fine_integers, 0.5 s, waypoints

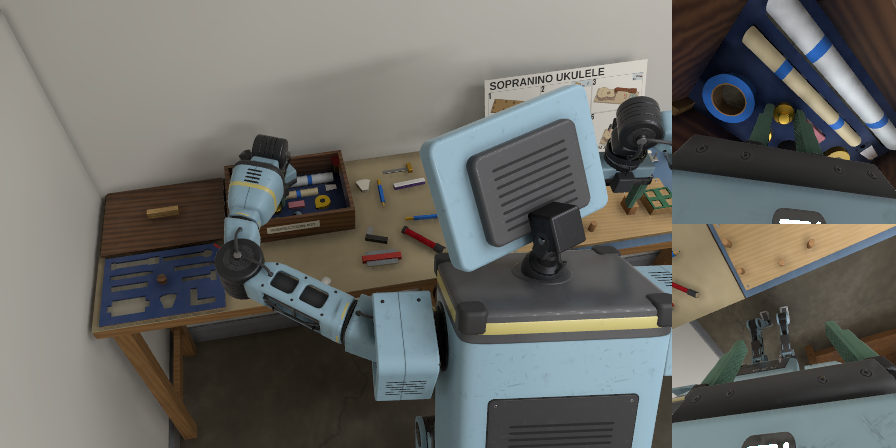R 322 -174 272, 0 0 -100, 0 -100 0, 110. L 554 510 31, 7 6 -100, 61 -79 0, 29. Base. Camera -424 351 1183, 62 0 -79, -3 -100 -3
32192,-17364,27214,31416,-16,9,11000,55449,51016,3063,-29408,-10076,-1266,2870,0,0,0

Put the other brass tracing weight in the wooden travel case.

32191,-17379,27216,31417,-20,11,11000,55447,51014,2829,-29410,-10078,-1291,4370,-3,19,5
